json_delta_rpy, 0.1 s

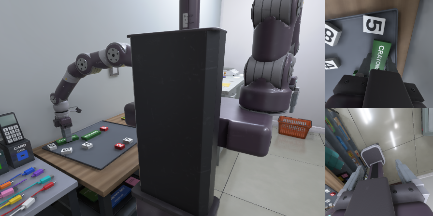R 292 -230 240, 0 0 -100, -21 -98 0, 94. L -49 703 25, 0 0 -100, 25 97 0, 43. Base. Camera -535 -202 457, 81 50 -30, 52 -85 -2

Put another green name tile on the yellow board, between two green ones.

{"right": {"position": {"x": 0.0, "y": 0.3, "z": 0.1}}, "left": {"position": {"x": -0.1, "y": -0.3, "z": 12.8}, "rotation": {"roll": 0.6, "pitch": 0.1, "yaw": 0.0}, "grip": 0.33}}
